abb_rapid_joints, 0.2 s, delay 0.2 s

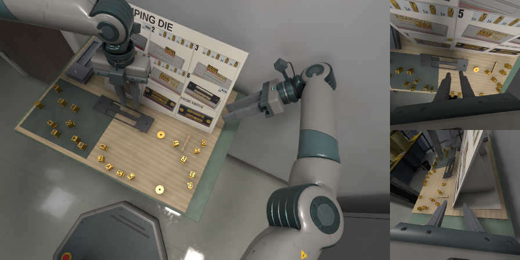R joints 80 22 -80 35 124 -102 -69, 711 -175 112, -40 62 -68, 89 7 -46, 50. L joints 94 28 -96 96 104 -86 86, 579 101 130, -19 -6 -98, 33 -94 0, 26. Torso joints 728. Base. Camera 381 -155 717, 35 7 -94, 46 -88 10
T_ROB_R: MoveAbsJ [79.5,22.3,-79.9,34.8,123.9,-101.6,-69.2], vmax, fine, tool0;
T_ROB_R: g_MoveTo 50.0;
T_ROB_L: MoveAbsJ [93.6,28.5,-96.3,96.1,103.9,-85.8,85.7], vmax, fine, tool0;
T_ROB_L: g_MoveTo 25.7;
Set_torso [727.8];
Set_base [0.0,0.0,0.0];

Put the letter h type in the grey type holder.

T_ROB_R: MoveAbsJ [81.4,19.7,-79.9,26.6,123.0,-105.8,-73.0], vmax, fine, tool0;
